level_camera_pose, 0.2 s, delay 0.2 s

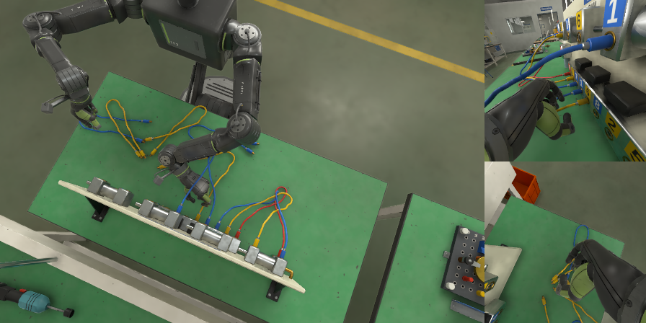R -512 1028 368, 35 79 -51, -75 56 35, 14, tips 17 26 106, 17 67 108, 7 43 74, -10 40 66, -22 39 59. L -165 1192 123, 2 81 -58, -91 26 33, 16, tips 17 -26 106, 17 -69 107, 6 -44 71, -10 -40 62, -22 -40 56. Base. Camera 2110, 0 97 24, 100 0 0
R372757342535579449425556535014t500500500i500500500m500500500r500500500l500500500 L459798281502581442409526533016t500500500i500500500m500500500r500500500l500500500 B500500500

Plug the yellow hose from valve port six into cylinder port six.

Rl501500499 L440798296492583445414522546014t500499500i500501501m500500503r500501502l500500501
